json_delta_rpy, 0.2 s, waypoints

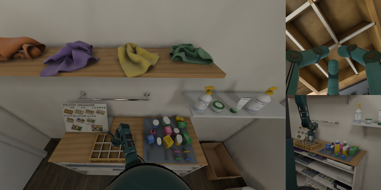R 391 241 77, 9 -1 -100, 60 -80 6, 18, tips 0 -17 152, 15 9 152, -15 9 151. Base. Head 8 44. Camera 112 12 943, 71 10 -69, 14 -99 0

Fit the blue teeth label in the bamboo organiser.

{"arm": {"position": {"x": -5.1, "y": -61.9, "z": 9.0}, "rotation": {"roll": -2.2, "pitch": -1.9, "yaw": -2.0}, "grip": 0.08, "thumb": {"thumb_x": 0.0, "thumb_y": -1.0, "thumb_z": 1.0}, "index": {"index_x": 1.0, "index_y": 0.0, "index_z": 1.0}, "middle": {"middle_x": -1.0, "middle_y": 1.0, "middle_z": 1.0}}}
